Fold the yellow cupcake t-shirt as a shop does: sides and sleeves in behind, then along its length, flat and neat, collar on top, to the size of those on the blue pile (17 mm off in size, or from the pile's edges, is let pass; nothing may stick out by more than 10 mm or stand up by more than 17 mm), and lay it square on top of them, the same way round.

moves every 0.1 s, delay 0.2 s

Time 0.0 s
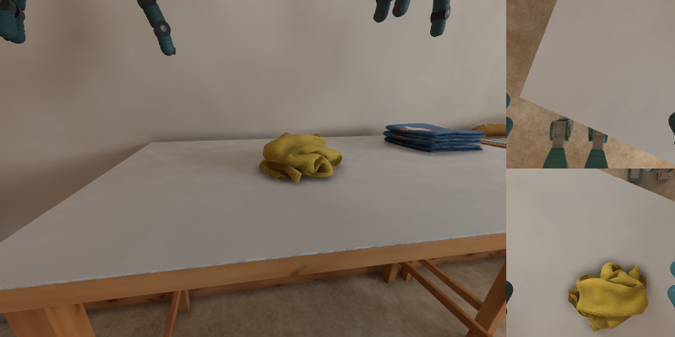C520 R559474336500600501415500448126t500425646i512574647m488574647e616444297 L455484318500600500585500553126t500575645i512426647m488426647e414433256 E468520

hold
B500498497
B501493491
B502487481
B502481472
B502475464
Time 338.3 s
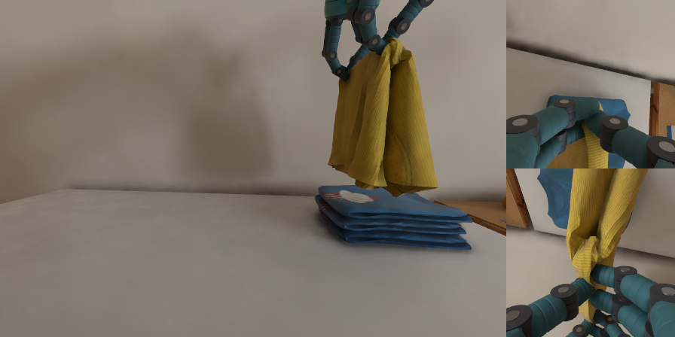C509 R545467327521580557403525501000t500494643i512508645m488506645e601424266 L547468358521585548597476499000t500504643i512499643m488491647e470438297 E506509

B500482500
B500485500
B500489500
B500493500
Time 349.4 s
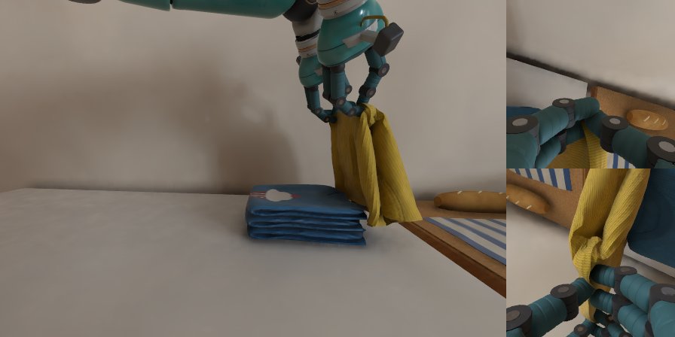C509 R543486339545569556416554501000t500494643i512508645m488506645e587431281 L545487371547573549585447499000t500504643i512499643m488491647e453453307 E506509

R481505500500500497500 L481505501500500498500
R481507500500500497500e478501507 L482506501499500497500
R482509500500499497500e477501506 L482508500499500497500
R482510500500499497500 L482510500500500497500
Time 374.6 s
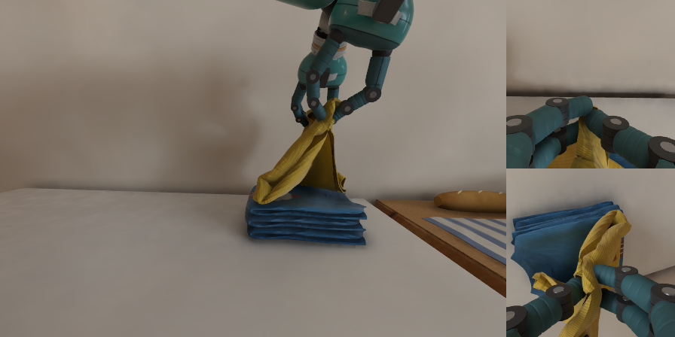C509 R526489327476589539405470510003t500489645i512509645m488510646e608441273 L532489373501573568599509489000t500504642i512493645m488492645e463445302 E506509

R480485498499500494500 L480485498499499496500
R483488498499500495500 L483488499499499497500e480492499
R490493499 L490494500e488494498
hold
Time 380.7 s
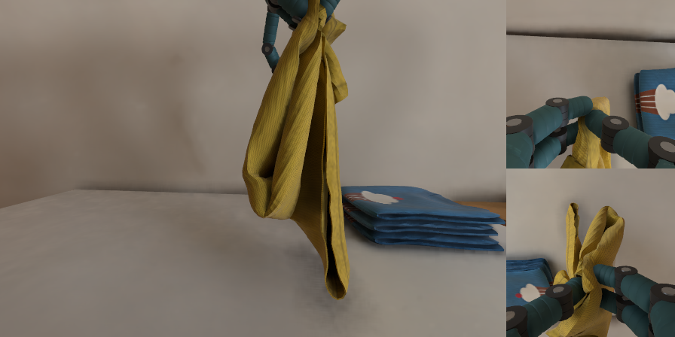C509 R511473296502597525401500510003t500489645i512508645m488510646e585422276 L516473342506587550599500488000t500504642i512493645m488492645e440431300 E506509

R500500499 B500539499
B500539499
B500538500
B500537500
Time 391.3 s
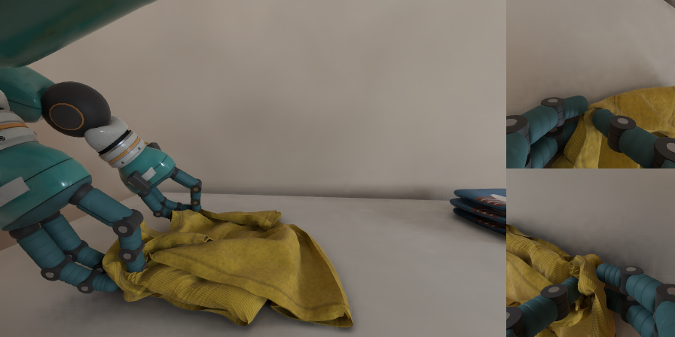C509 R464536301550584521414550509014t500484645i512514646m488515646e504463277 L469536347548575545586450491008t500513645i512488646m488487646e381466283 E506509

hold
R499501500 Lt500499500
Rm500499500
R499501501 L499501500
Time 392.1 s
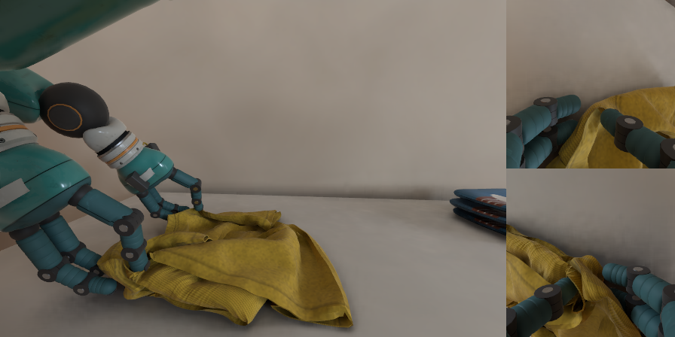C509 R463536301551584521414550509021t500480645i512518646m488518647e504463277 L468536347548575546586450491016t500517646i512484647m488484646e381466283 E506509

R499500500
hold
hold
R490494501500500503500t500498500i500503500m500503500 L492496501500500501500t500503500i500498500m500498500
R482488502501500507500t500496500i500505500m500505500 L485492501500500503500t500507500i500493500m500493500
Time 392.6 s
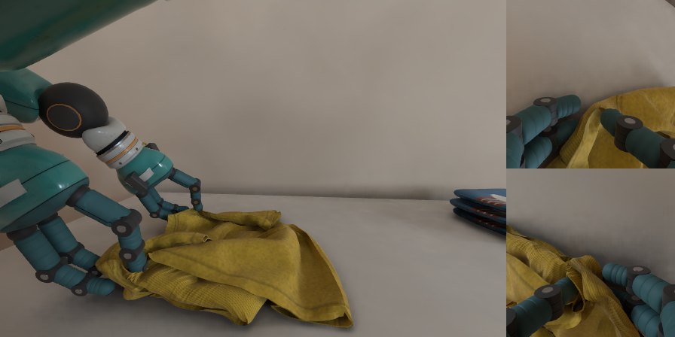C509 R463536301551584521414550509021t500480645i512518646m488518647e503464277 L468536347548575545586450491016t500517646i512484647m488484646e381466283 E506509

R482483501501500509500t500491500i500510500m500510500 L483488501500500504500t500507500
R487480501501500510500i500508500 L485486501500500505500t500503500i500497500m500497500
R495475499501500509500e514474507 L491483501500500506500t500509500i500491500m500491500
R502470496501500508500 L496480500500500507500t500516500i500484500m500484500
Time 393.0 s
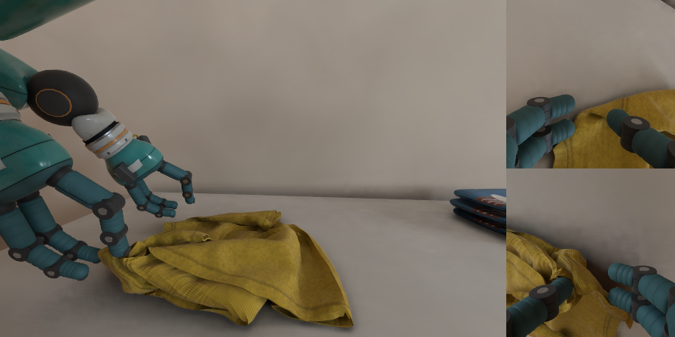C509 R456531301542588522409541510033t500475645i512524646m488524647e503461276 L462533347545577546588454491028t500523646i512478647m488479646e379463280 E506509

R508464494500500508500 L500477498501500507500t500523500i500477500m500476500
R511460492500500508500 L501473498501500508500t500519500i500480500m500480500e505484501
R514460491501500508500 L502470498501500509500
R516464489501500508500t500496500i500504500m500504500 L503468496501500509500
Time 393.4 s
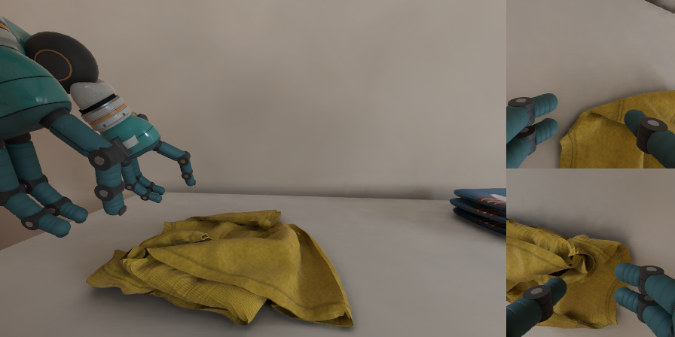C509 R457517299530593523405528510040t500471645i512528646m488528647e511449280 L460523347537581546593463490063t500541646i512461647m488461647e379459279 E506509

R519472490500501506500t500495500i500505500m500505500e531475505 L502467496500500509500
R520480491499501505500 L502466496500500509500t500504500i500496500m500496500
R522485492499500504500 L503467496501500508500t500512500i500488500m500488500
R525487491498500503500 L505469496501500506500t500520500i500480500m500480500
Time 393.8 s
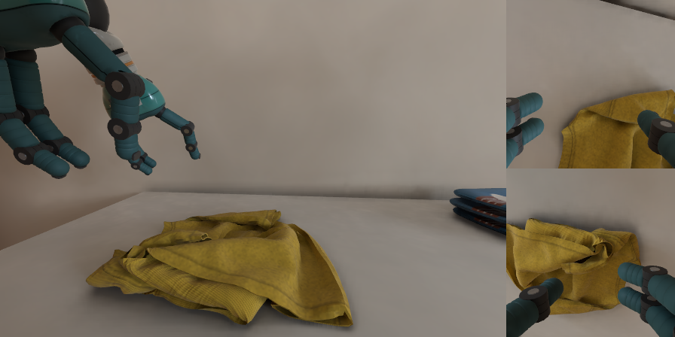C509 R464503295520595524402518510047t500468645i512531646m488531647e525436283 L460509346525584547597476490079t500549646i512452647m488453647e382452280 E506509

R529489490498500502500t500499500 L507470495500500504500t500520500i500481500m500481500
R532490490498501502500 L509471495500500504500i500486500m500487500
R535490491499501503500e539490502 L512471495500500504500t500506500i500492499m500491499e513485506
R538490491499500503500e542490499 L515472494500500503500t500505499e515484507
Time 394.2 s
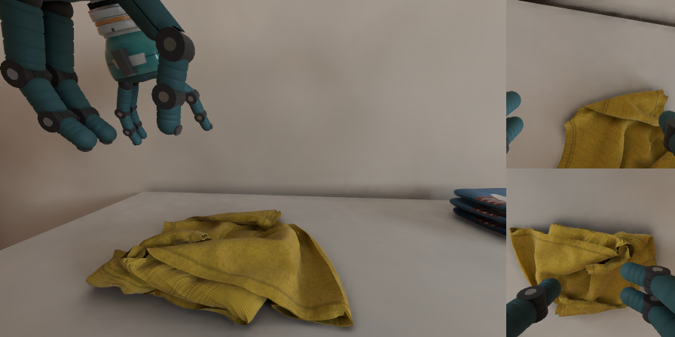C509 R476497291515596522401513510049t500466645i512533646m488533647e539431286 L463495344518586548598485490120t500569646i512432647m488432647e385447282 E506509

R540491490498500502500e544492498 L517473493501500503500t500503500e516485507
R541492490498500502500 L519475493501500503500
R543493490499500502500 L520475493500500503500
R544495491499501502500 L521477494500500503500
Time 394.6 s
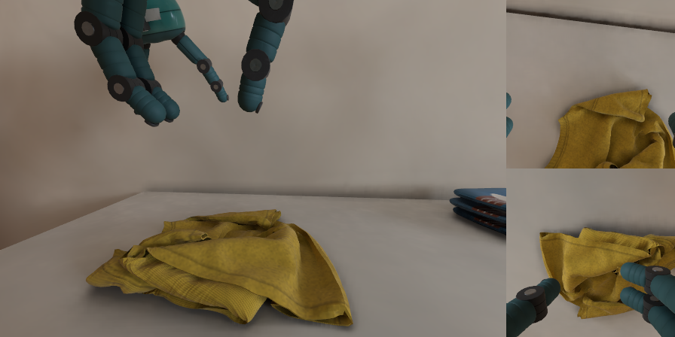C509 R493493287510597521401509510050t500466645i512533646m488533647e558427286 L469483341514586549599490490126t500575646i512427647m488426646e391440285 E506509

R544496491498501502500 L523478493500500503500
R544496491498500502500 L523479493500500503500
R544497492499500502500e549503480 L523481493500500502500
R542498492499500502500e548503476 L522483493500500502500
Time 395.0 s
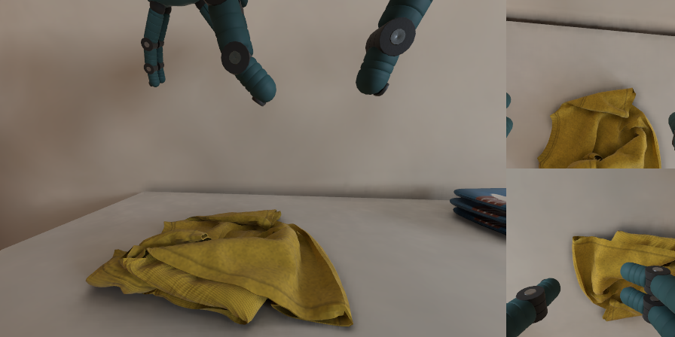C509 R512491282507598519401505510050t500466645i512533646m488533647e579428283 L479473338510587549599494490126t500575646i512426646m488426646e401435289 E506509

R540499492 L521484494501500502500
R538499493499500501500 L520486495500500502500
R535499494499500502500 L518488495500500502500t500500499
R531500495 L516490495
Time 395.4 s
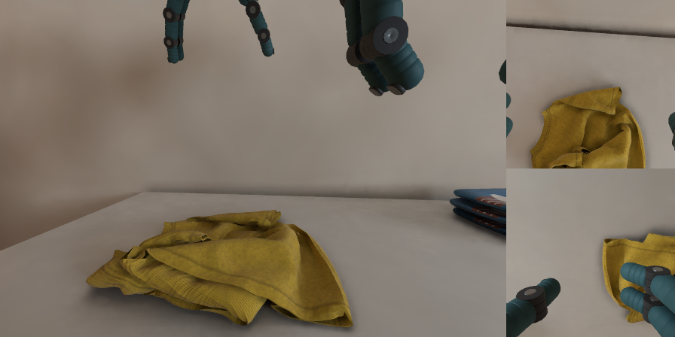C509 R530490279504598518401502510050t500466645i512533646m488533647e601430273 L488466335507587549599498490126t500575646i512426646m488426646e411429292 E506509

R518500497 L510494497500500501500
R505500499
hold
hold
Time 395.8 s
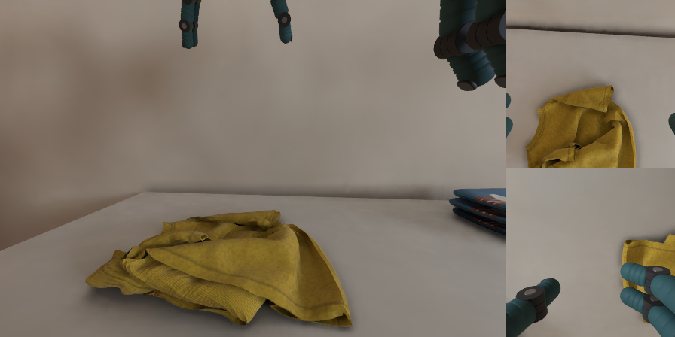C509 R540490277502598518400500510050t500466645i512533646m488533647e614434262 L493462334505587549599500490126t500575645i512426646m488426646e418426293 E506509

hold
hold
R490501505t500508500i500495500m500495500 L496507503t500491500i500509500m500509500
R479503510499500499500t500510500 L492513506498500499500t500487500i500512500m500513500
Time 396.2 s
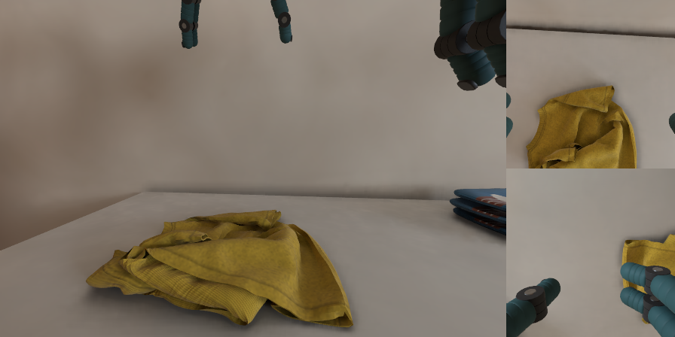C509 R540490277502598517401500510050t500466645i512533646m488533647e614434262 L493463334505587549599500490126t500575645i512426646m488426646e418426293 E506509

R472505512t500505500i500495500m500495500 L488518508497500498500t500488500i500512500m500512500
R470505513499501498500t500504500i500495500m500495500e467494525 L488520508497500498500t500491500i500511500m500511500
R468506514i500495500m500495500 L488521508496500499500t500494500i500511500m500512500e488509500
R465507515500500499500t500501500i500499500m500499500 L487523508496500499500t500494500i500511500m500512500
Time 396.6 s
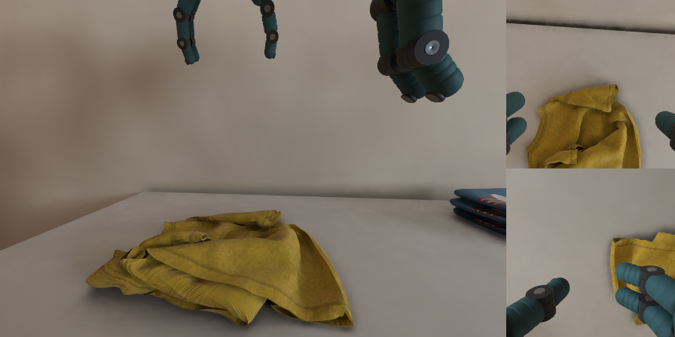C509 R531491281504599516401502510037t500474645i512528646m488528647e606433270 L490468336507588546599498490106t500562645i512439647m488439647e415429293 E506509

R463509515500500498500t500505499i500497499m500496499 L486525509496501498500t500494500i500511500m500512500
R461512516499500498500t500501500i500498500m500498500 L486528509495501498500t500493500i500512500m500512500
R459513517499500498500t500504499i500497499m500496499 L485528509495500498500t500492500i500512500m500512500
R459514517499500498500t500499500i500499500m500499500 L485530508496500498500t500492500i500512500m500512500
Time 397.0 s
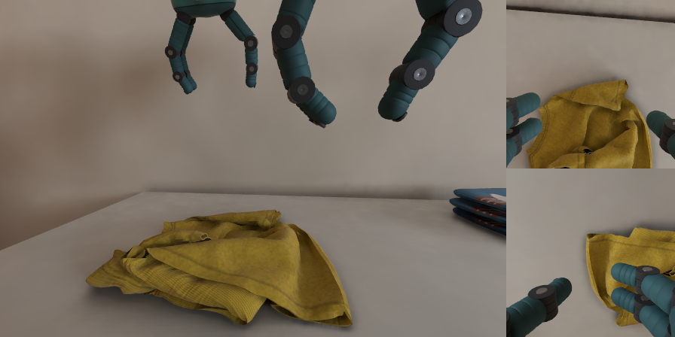C509 R516495288507599515401506511030t500477645i512524646m488524646e589432281 L484479340509591541599495489085t500555646i512452647m488453647e409434294 E506509

R459516516e455506513 L486531508496500498500t500491500i500512500m500512500
R458517516500500498500t500498501i500500501 L486532508495501498500t500491500i500512500m500512500
R458517515499500498500 L486532507495501498500t500491500i500512500m500512500
R459518514499500498500m500501500 L486533506495500498500t500489500i500506500m500505500
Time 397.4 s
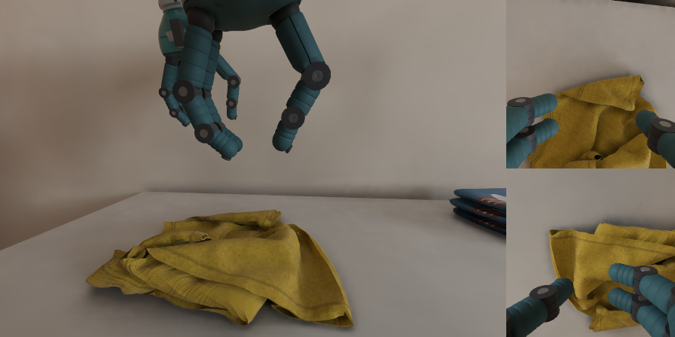C509 R498502295510599513401509511029t500477645i512523646m488522646e569435289 L478492343512593534599491490062t500545646i512466647m488467647e403442294 E506509

R460520514499500498500 L487532506495500498500t500488500i500506500m500505500
R461522514499500498500 L487531505496501497500t500488500i500503500e491512498
R463523513499500498500 L488531505496501497500t500499500
R465523511500500498500 L489530505496500497500t500495498i500506498m500506498
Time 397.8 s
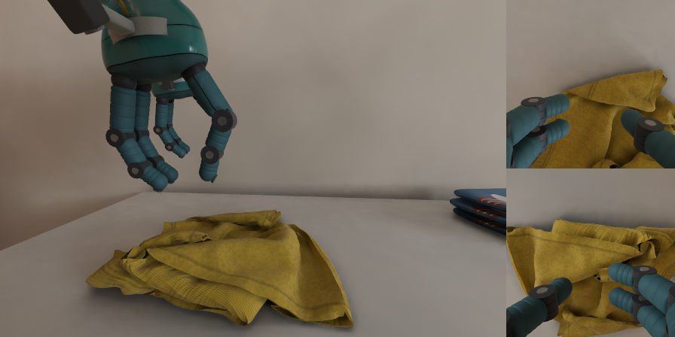C509 R480510301515598511402513511030t500476646i512523647m488523646e548442292 L472507345515595527599487490040t500532646i512475647m488475647e399449294 E506509

R468524510500500498500 L490529504496500498500t500498500i500501500m500501500
R469524510500500498500e463519490 L491526503496501498500t500491498i500505499m500504499
R472522509499500498500e464519488 L492525503497501498500t500488497i500507498m500507498
R474521508e467519487 L493523502497500498500t500500501i500499500m500499500
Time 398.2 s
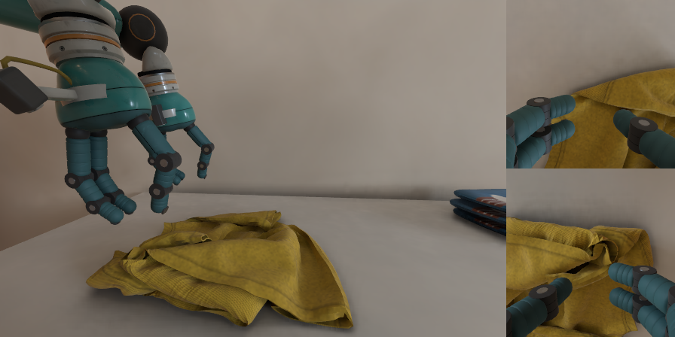C509 R465521306519598509402518511030t500476646i512523647m488523646e530451290 L467520347519596521598483490031t500527645i512479646m488479646e395455293 E506509

R478519507500500499500 L494520502497500498500t500502502i500495501m500496501
R481517506 L495518501t500504502
R489510503 L497510500499500499500
L499503500
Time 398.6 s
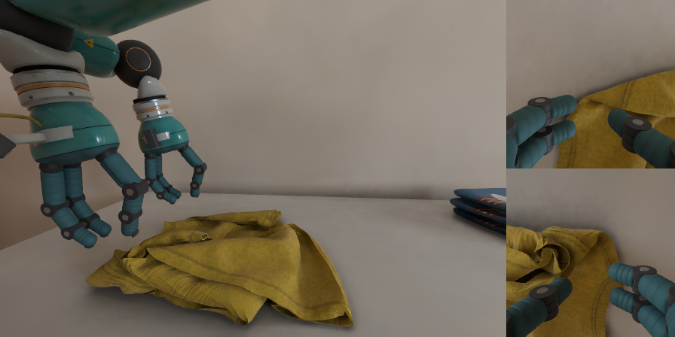C509 R454529309521597508403520511030t500476646i512523647m488523646e514459285 L464529348522596516597480490027t500524645i512479646m488479646e394460294 E506509

R500500500500500500500
hold
R500500500
hold
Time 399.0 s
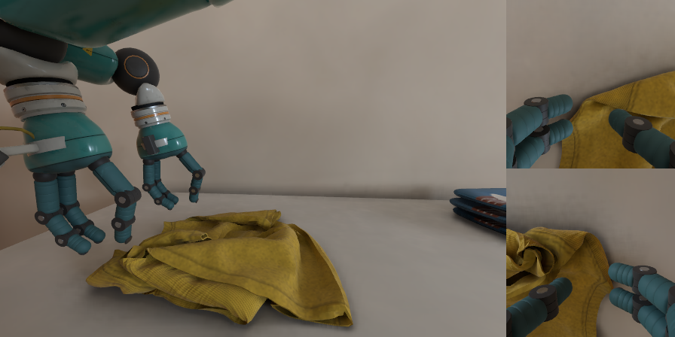C509 R452531310521597508403521511030t500476646i512523647m488523646e510462283 L464531348522596516597479490029t500524645i512477647m488478646e393461293 E506509

R499502501 L500503500499501500500
R497506501 L499506501
R496509500499500500500 L498509501498501501500
R496510500 L497511500497501501500
R496511501499500500500 L498511500497501500500
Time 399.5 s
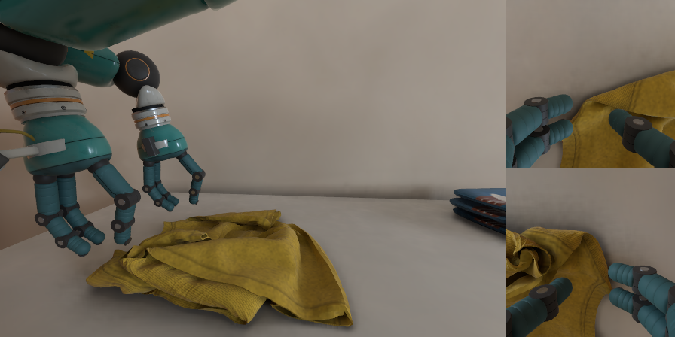C509 R452532310521597508403521511030t500476646i512523647m488523646e510463282 L464532348522596515597479490030t500524645i512477647m488478646e394462294 E506509

R495510501499500500500 L498510501497500500500
R495509500499499500500 L498509500498500500500
R497507500 L498508500498501501500e503500502
R499504501 L499505500
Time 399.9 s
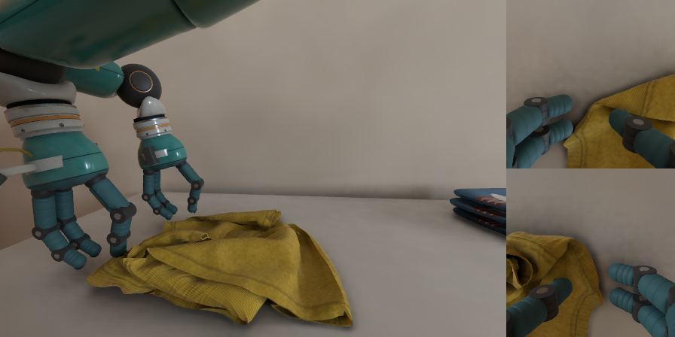C509 R450537310521597506403521510030t500476646i512523647m488523646e506468280 L463537348522597510597479490030t500524645i512477647m488478646e395464295 E506509

hold
hold
hold
hold
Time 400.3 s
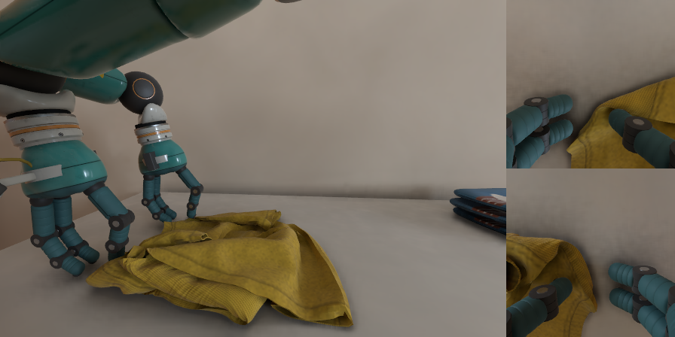C509 R449539310521598506403521510030t500476646i512523647m488523646e505470279 L462539348521597508597480489030t500524645i512477647m488478646e396465296 E506509

hold
L499499500
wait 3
R500501500 L501501501
R500502500 L501502501
R500503500
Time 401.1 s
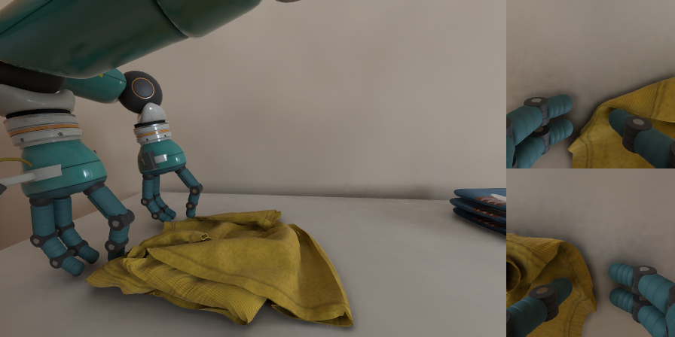C509 R449539310521598506403521510030t500476646i512523647m488523646e505470279 L462539348521597508597480489030t500524645i512477647m488478646e396465295 E506509

R500502500 L500503500
R501502500 L501503500
R501503500 L501503500
R501503500 L500503500
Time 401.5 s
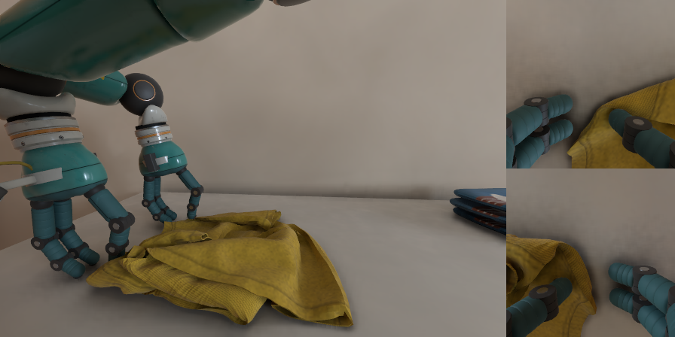C509 R449539310521598506403521510030t500476646i512523647m488523646e505470279 L462540348521597508597480489030t500524645i512477647m488478646e396465296 E506509

L500503500
R501503500i500501500
L501503500m500498501
hold
Ri500502501
hold
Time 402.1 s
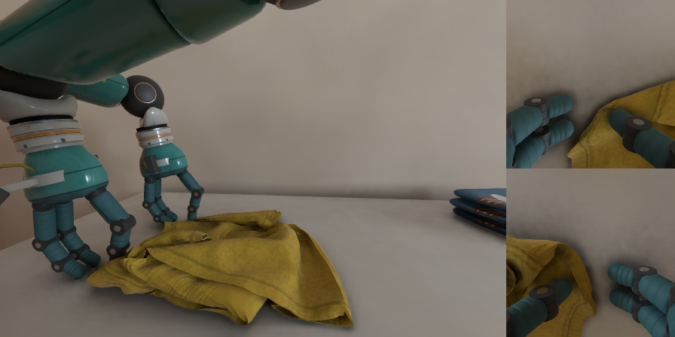C509 R449540311521598506403520510030t500476646i512522646m488523646e506470279 L462541349521597508597480489029t500524645i512477647m488478646e396465296 E506509

Ri500502502 L501503500500500499500m500497502
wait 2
Rt500501500i500501501 Lt500499500m500499501
R502503500499500499500t500506498i500497499m500497499 L502503500t500495499i500504499m500503500
R503503499t500510497i500494499m500493499 L503503500t500491497i500507498m500506499
R504502499t500514495i500490497m500490497 L504503500t500486495i500511497m500510497
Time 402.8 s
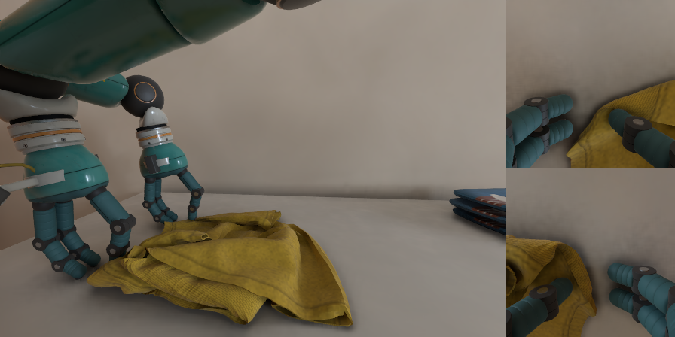C509 R449540311521598506403520510029t500476646i512522646m488523646e506470279 L462540349521597508597480489029t500523645i512477647m488478646e396465296 E506509

R504501500t500509497i500493498m500492498 L504502499t500490497i500508498m500508498
R504501500t500509497i500492498m500492498 L503501499t500491497i500508498m500507498
R503501499t500503500i500496500m500496500 L503500500t500496500i500504500m500504500
R503501499t500496504i500502503m500501503 L503501500t500494499i500506499m500506499
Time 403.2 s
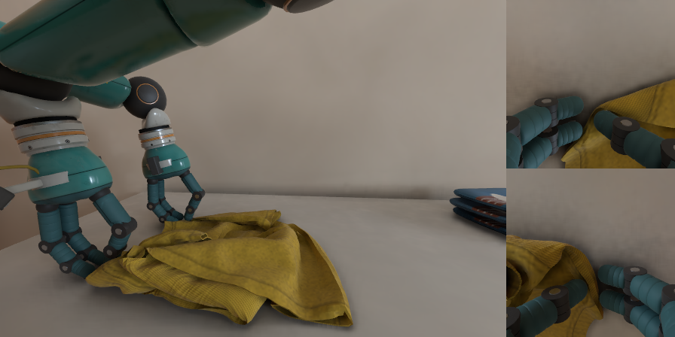C509 R451540310522598505403521510008t500489641i512513644m488514644e507470280 L464541348522597508597479489007t500510641i512487644m488487644e397466296 E506509

R503501500t500495505i500502503m500502503 L503501500t500498500i500503500m500503500
R503501500t500497503i500500502m500500502 L503502500t500504504i500499503m500499503
R503502500t500502502m500497501 L503502500t500505505i500498503
R502503500t500504500i500498501m500496500 L502503500t500503504i500500503m500500503
